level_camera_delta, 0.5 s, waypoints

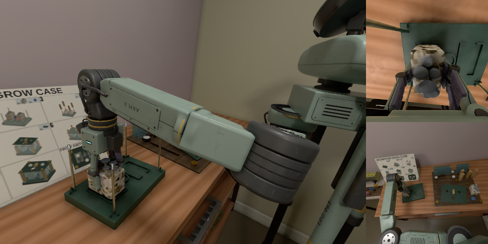R -176 316 385, 0 100 1, 41 -1 91, 51. Base. Camera 395, 4 34 94, 99 -11 0

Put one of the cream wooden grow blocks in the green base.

R500511500500500500494 B500500500
